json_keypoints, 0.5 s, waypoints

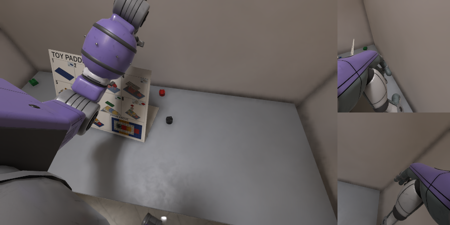R 494 -192 599, 0 0 -100, 100 0 0, 96, tips 15 -12 123, 21 106 124, 4 106 125, -13 107 122. L 531 433 279, 48 3 -88, 17 -98 6, 29, tips 16 -16 107, 16 -77 108, 7 -43 74, -10 -40 66. Base. Head 30 55. Camera 127 36 614, 50 29 -82, 50 -87 0
{"right": {"points": [493.8, -191.7, 719.2, 436.0, -191.7, 599.1, 552.0, -191.6, 599.3], "thumb": [14.9, -12.1, 123.1], "index": [21.1, 105.7, 124.2], "middle": [4.0, 106.3, 125.3], "ring": [-12.5, 106.7, 121.6]}, "left": {"points": [473.9, 429.7, 384.3, 535.0, 409.1, 280.2, 526.8, 457.2, 277.3], "thumb": [15.8, -16.2, 106.8], "index": [16.2, -76.9, 107.7], "middle": [6.6, -43.2, 74.5], "ring": [-9.8, -40.1, 65.8]}, "base": [0.0, 0.0, 0.000], "head": [0.524, 0.959]}

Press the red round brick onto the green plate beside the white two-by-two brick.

{"right": {"points": [493.7, -191.9, 719.1, 436.0, -191.8, 599.0, 552.0, -191.6, 599.2]}, "left": {"points": [510.3, 333.2, 262.2, 582.3, 330.9, 163.2, 565.8, 376.6, 162.1], "thumb": [15.6, -16.1, 106.7], "index": [16.2, -77.0, 107.7], "middle": [6.6, -43.2, 73.7], "ring": [-9.8, -40.1, 65.9]}, "base": [-0.1, 0.2, 0.000]}
